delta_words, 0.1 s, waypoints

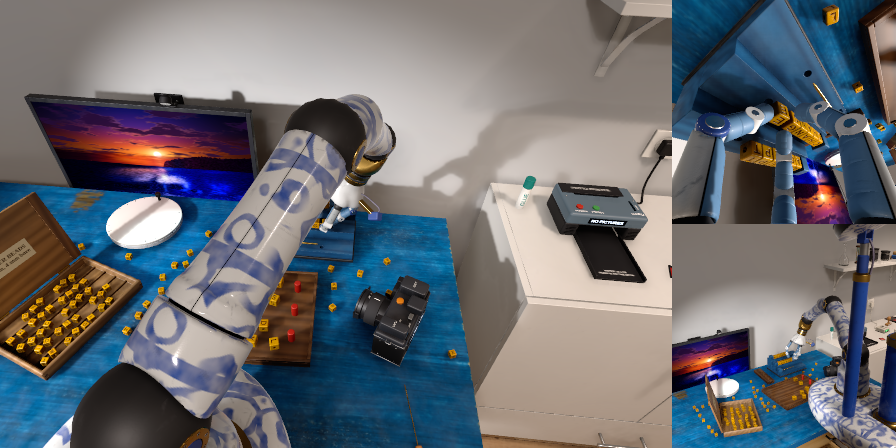R -2 651 719, -37 92 10, -89 -32 -32, 25, tips 0 -20 147, 18 10 147, -18 10 147. Base. Camera 731, 2 68 73, 100 -3 0

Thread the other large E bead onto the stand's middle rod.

R left 7 tipaway 0 open 1t500500500i499499500m499500500 B501500500
